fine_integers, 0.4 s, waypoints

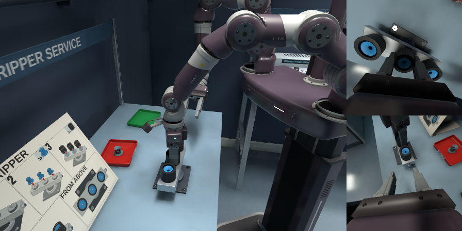R 349 -187 170, 46 58 -67, 78 -63 -1, 47. L 474 -30 102, 0 0 -100, -24 -97 0, 49. Base. Camera 683 602 638, -27 -83 -49, -95 31 0
34857,-18661,16997,-23337,-11145,-10327,4730,47397,-2964,10230,-31181,3824,-26,4912,0,0,0

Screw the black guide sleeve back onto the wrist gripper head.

34851,-18635,17002,-23343,-11157,-10331,4730,47331,-2970,10242,-30718,-6506,-8,6412,-6,6,0
